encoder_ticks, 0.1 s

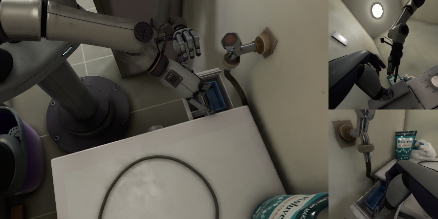R joints -39 66 64 90 -25 -47, 626 251 885, 29 57 -77, 95 -27 17, 29, tips 10 -16 133, 22 31 83, 6 27 83, -18 125 132. L joints 43 64 117 -87 -110 -18, 519 301 838, 81 -58 -8, -6 5 -100, 69, tips 17 -9 136, 26 -94 138, 6 -95 138, -16 -95 134. Camera 766 -64 1538, -26 25 -93, 74 67 -2
1602,2798,2778,3073,1759,1511,29,10,-16,133,22,31,83,6,27,83,-18,125,132,2534,2771,3379,1062,800,1843,69,17,-9,136,26,-94,138,6,-95,138,-16,-95,134

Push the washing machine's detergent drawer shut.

1603,2776,2814,3046,1760,1540,29,10,-16,133,22,31,83,5,27,83,-19,125,132,2518,2777,3370,1080,800,1846,69,17,-9,137,26,-94,138,5,-95,138,-16,-95,134
